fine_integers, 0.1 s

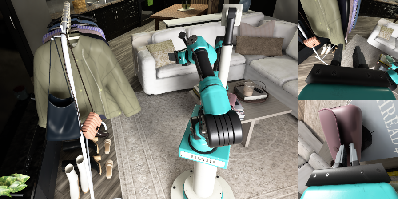R -47 -704 201, -42 20 -88, 90 2 -43, 12. L 209 136 941, 87 -40 -27, -42 -91 -1, 29. Camera -84 1087 1360, 35 -75 -56, -92 -38 -7
-4701,-70441,20121,-19185,-18664,2326,1159,20932,13568,94107,22591,-5135,17251,2950

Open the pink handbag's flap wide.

-6025,-70241,19459,-19689,-19025,1396,5166,20939,13502,94115,22603,-5146,17240,2950
